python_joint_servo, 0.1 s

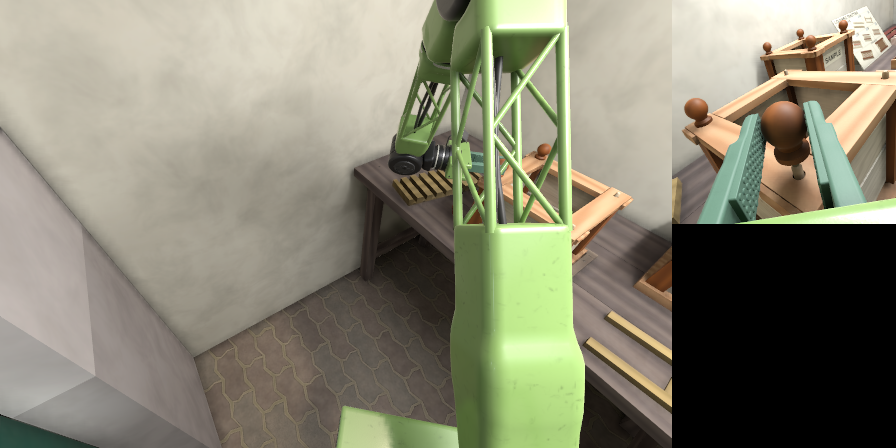R joints -12 39 118 -76 96 158, 724 -96 277, -6 -100 0, -100 6 0, 31. Torso joints 560. Base. Camera 20 208 723, 69 12 -71, 17 -99 0
arm.servo_j([-0.210, 0.687, 2.058, -1.319, 1.671, 2.762])
arm.gripper.move(0.031)
torso.move(0.560)
base.move(0.000, 0.000, 0.000)

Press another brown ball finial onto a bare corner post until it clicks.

arm.servo_j([-0.210, 0.700, 2.056, -1.309, 1.672, 2.773])
arm.gripper.move(0.019)
